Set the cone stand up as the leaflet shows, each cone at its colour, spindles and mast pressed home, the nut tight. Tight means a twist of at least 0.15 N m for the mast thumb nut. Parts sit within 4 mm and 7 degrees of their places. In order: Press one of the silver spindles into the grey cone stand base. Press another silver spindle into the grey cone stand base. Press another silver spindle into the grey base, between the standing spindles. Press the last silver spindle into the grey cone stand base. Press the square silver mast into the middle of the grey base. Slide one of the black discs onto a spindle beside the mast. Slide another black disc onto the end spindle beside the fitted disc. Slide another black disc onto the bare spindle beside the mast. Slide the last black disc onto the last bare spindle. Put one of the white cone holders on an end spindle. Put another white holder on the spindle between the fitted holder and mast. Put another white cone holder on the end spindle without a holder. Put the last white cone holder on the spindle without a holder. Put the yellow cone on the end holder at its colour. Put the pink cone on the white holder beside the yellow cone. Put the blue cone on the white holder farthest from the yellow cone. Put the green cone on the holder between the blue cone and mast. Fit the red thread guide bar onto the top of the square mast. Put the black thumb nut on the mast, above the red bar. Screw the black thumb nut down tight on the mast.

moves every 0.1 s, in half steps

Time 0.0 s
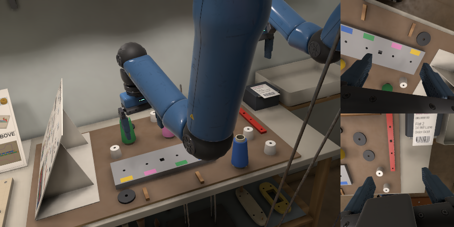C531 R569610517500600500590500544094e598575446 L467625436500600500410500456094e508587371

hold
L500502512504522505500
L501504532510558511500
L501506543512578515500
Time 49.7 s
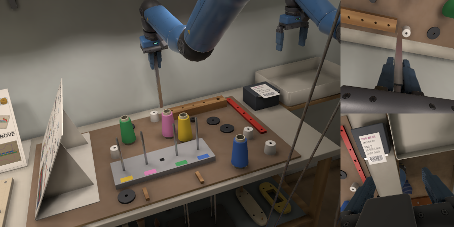C531 R610610544500600500595500530094e627575469 L471612528494598520405500470017e509566445

L454508405
L468508400
L483508396
L492508394
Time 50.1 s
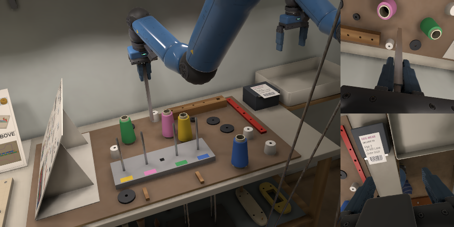C531 R610610544500600500595500530094e627575469 L463614506494598520405500470017e510576429

L503508394
L514508395
L521510393
L525510395
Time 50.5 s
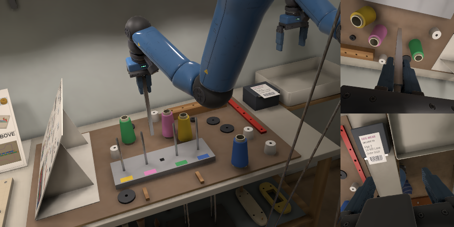C531 R610610544500600500595500530094e627575469 L466616483493598521405500470017e518584412

L530508397
L533508401
L532508413
L526506433
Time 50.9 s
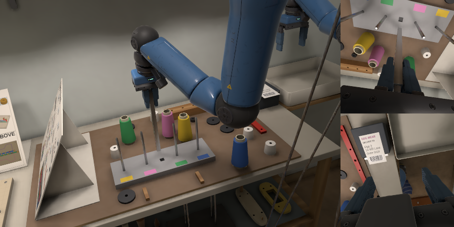C531 R610610544500600500595500530094e627575469 L472618461493598520405500469017e529588397

L514504463
hold
hold
hold
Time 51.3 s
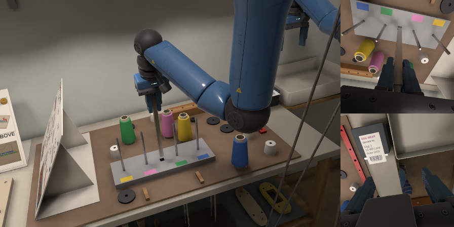C531 R610610544500600500595500530094e627575469 L474618457494598520405500469017e532589393

L499514502
L500526500
L500524500
L500518500
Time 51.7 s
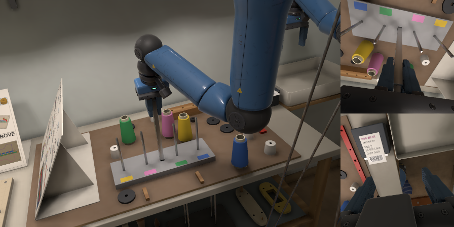C531 R610610544500600500595500530094e627575469 L474623457494598520405500469017e533589393

L501512498
hold
L500512500
hold
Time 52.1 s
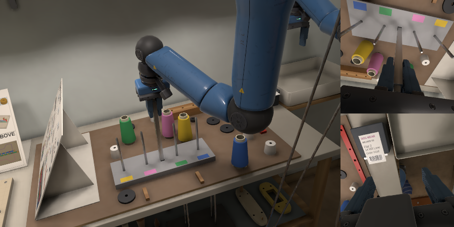C531 R610610543500600500595500530094e627575469 L474623457493598521405500470017e533589392

hold
hold
L500496500
L500482500
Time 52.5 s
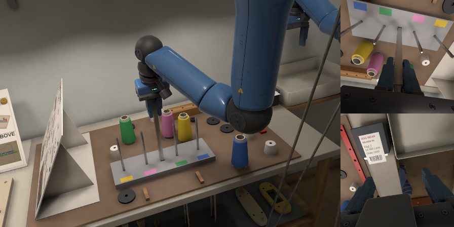C531 R610610543500600500595500530094e627575469 L474622457493598520405500470017e533589393

L500476500
L500482500
hold
hold
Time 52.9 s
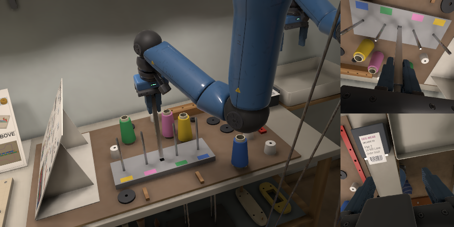C531 R610610544500600500595500530094e627575469 L474619457494598520405500469017e532589394

L501498498
hold
L500500500
L500510500
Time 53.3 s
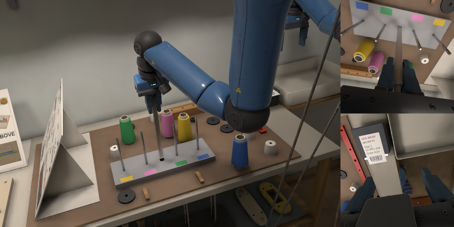C531 R610610544500600500595500530094e627575469 L474619457494598520405500469017e532589393

L501520498
L501522498
L501518498
L501510498
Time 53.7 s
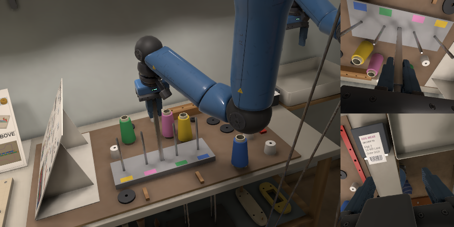C531 R610610544500600500595500530094e627575469 L474623457494598520405500470017e533589392

L500506500
L500502500
hold
hold
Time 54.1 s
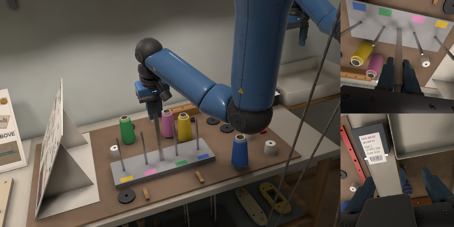C531 R610610544500600500595500530094e627575469 L474624457494598520405500469017e533589392

L500508500
L500518500
L500522500
L501524498
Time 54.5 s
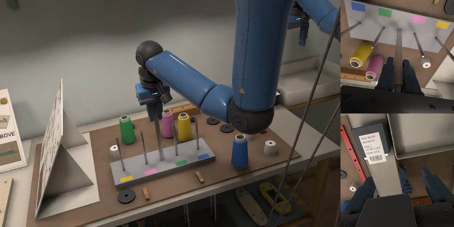C531 R610610544500600500595500530094e627575469 L474626457494598520405500470017e534589392

L500526500
hold
hold
L500510500
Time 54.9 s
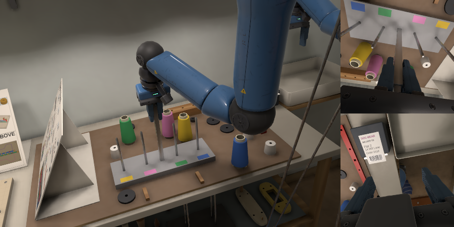C531 R610610543500600500595500530094e627575469 L474626457493598521405500469017e534589392

L500498500
L499494502
hold
L500494500
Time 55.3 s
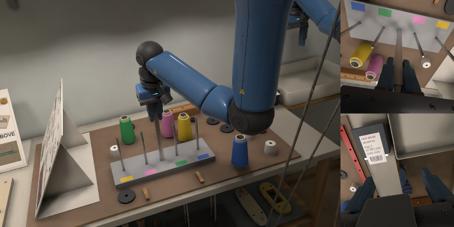C531 R610610544500600500595500530094e627575469 L474626457493598520405500469017e534589391

hold
L499494502498500499512
hold
hold
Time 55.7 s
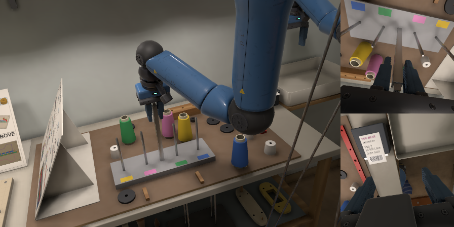C531 R610610544500600500595500530094e627575469 L474626457493598521405500469025e534589392

hold
L501496498
L499468497
L497436497504500500500
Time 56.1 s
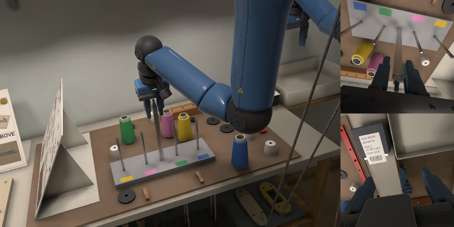C531 R610610544500600500595500530094e627575469 L474621457493598521405500469029e533589393

L495414496508500501500
L494406493510500502500
L488422488515500505500
L483452484524500506500
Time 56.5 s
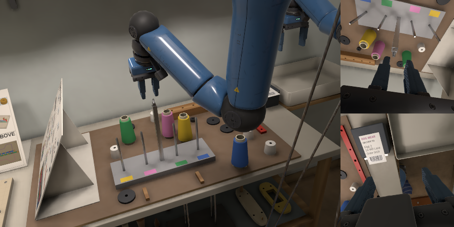C531 R610610544500600500595500530094e627575469 L471603455490595531405500469029e530589394

L478480480530500507500
L477498477534502508500
L478504475535500511500
L478506475534494508540
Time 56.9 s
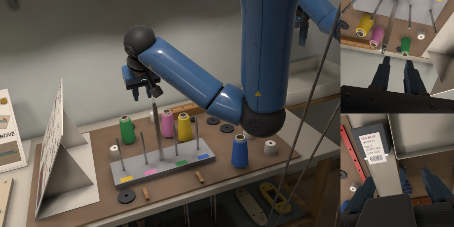C531 R610610544500600500595500530094e627575469 L467602450485583554405502470029e539589388

L478512475527472488500
L480518476519450467500
L483530475513438456500
L483540475513434451500
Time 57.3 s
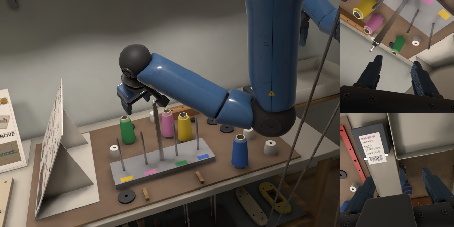C531 R610610544500600500595500530094e627575469 L462607444483579559427530439065e544589387

L481552474515434452500
L482560472515436452500
L484564473513436451500
L484564473513434451500
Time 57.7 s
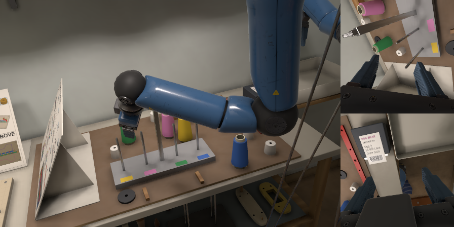C531 R610610544500600500595500530094e627575469 L458621438484579559481556420069e545588388

L484564473513434451500
L483566475513436451500
L483566475512436453500
L484564473512434453500
